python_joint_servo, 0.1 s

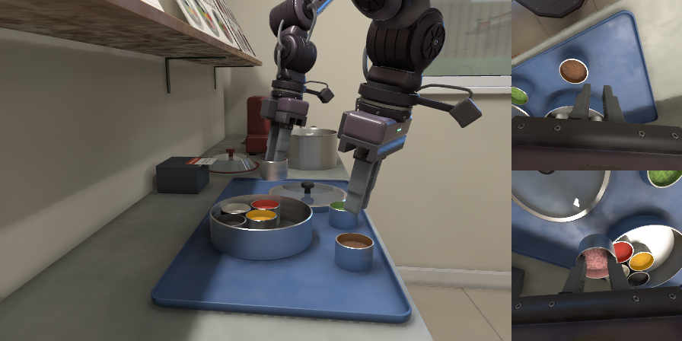R joints 69 32 -108 87 -48 -21 109, 481 -114 129, 18 10 -98, -51 86 0, 29. L joints 55 47 -102 110 -46 -39 108, 350 135 123, 18 -10 -98, 50 87 0, 17. Torso joints 945. Base. Camera 423 607 280, 13 -96 -24, -99 -13 -1
right.servo_j([1.212, 0.566, -1.880, 1.522, -0.846, -0.358, 1.904])
right.gripper.move(0.029)
left.servo_j([0.964, 0.828, -1.781, 1.923, -0.807, -0.683, 1.883])
left.gripper.move(0.017)
torso.move(0.945)
base.move(0.000, 0.000, 0.000)

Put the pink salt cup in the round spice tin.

right.servo_j([1.180, 0.460, -1.865, 1.517, -0.877, -0.420, 1.991])
right.gripper.move(0.032)
left.servo_j([0.952, 0.873, -1.803, 1.941, -0.756, -0.685, 1.837])
